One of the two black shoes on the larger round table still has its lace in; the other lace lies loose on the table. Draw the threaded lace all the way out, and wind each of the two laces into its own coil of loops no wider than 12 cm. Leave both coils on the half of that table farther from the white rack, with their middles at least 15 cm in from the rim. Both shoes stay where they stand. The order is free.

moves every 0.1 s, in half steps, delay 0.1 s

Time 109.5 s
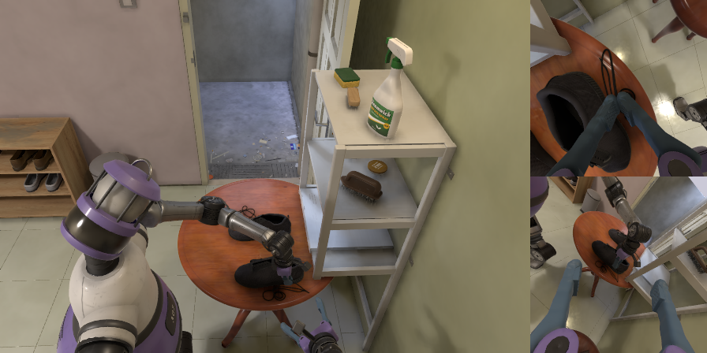C542 R525743386471543585581464546100e481756300 L523809453517599498490500400000e449765501

hold
L498484499500498496500
L496466500500498488500
L494442503500498481500
L491422504498496476500e483492529
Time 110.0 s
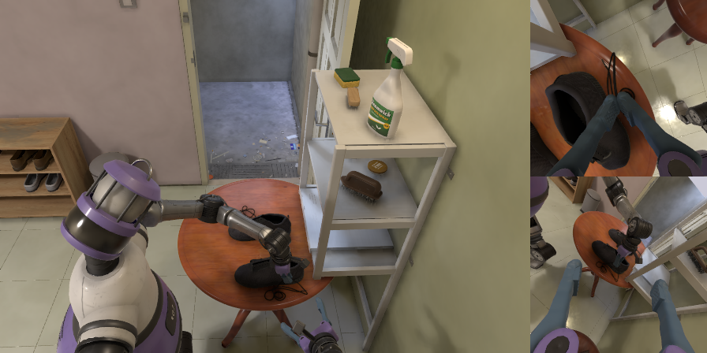C542 R525743386471543586581464546100e481756300 L522804453523597498491501400000e448765502

L489406503498494471500e483488529
L489398503499494469500e485482529
L489392503500494468500e491474527
L488394505499494467500e490478524
L488394505499494467500e495476520
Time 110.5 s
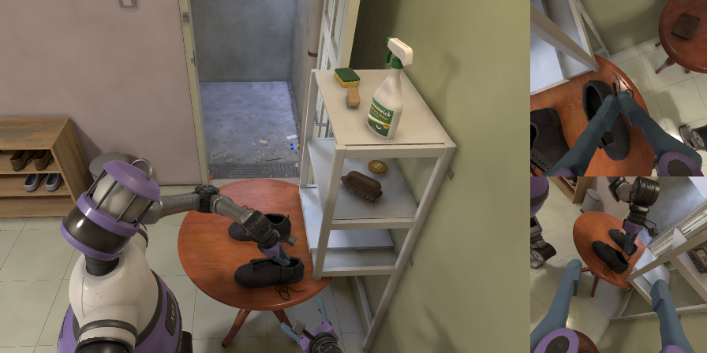C542 R525743386471543586581464546100e481756300 L519774454553585500497501400000e444759512

L489394503500494468500e500476516
L489394503500494468500e504472514
L489392503499494467500e505474512
L491392504499496467500e508472507
L492392505499496469500e511470504
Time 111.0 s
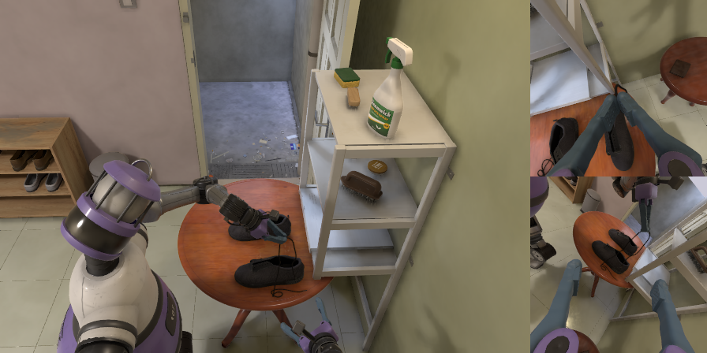C542 R525743386471543585581464546100e482756300 L516744455577564502503500400000e445751515

L494392506500496472500e514450508
L495394504501498475500e512436512
L497394505502498478500
L499392506502498478500
L499392506502498478500
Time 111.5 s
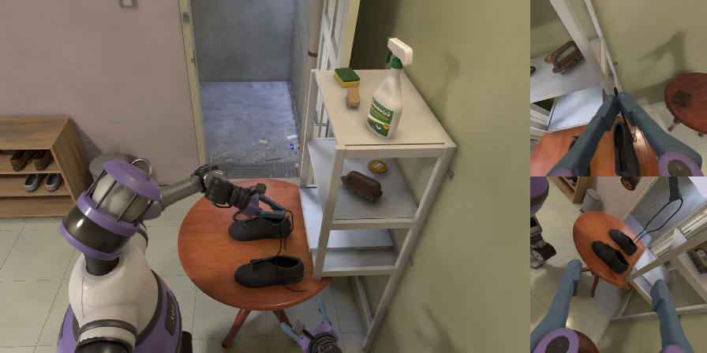C542 R525743386471543586581464546100e481756300 L514717456589546505505500400000e448739517

L499392506502498478500e508436502
L499392506502498478500e503436506
L499392509503498476500
L500396516501500475500
L501402526501498475500
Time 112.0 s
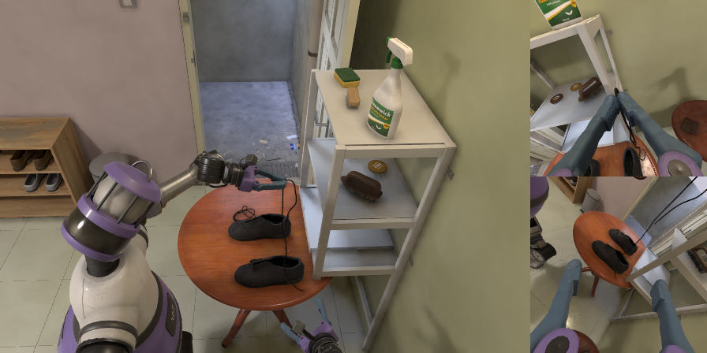C542 R525743386471543585581464546100e482757300 L514687459596525507507500400000e450724517

L502420536502494480500
L504438540503492488500
L505450547500490493500
L504458551500488496500e493492508
L506464557502488497500
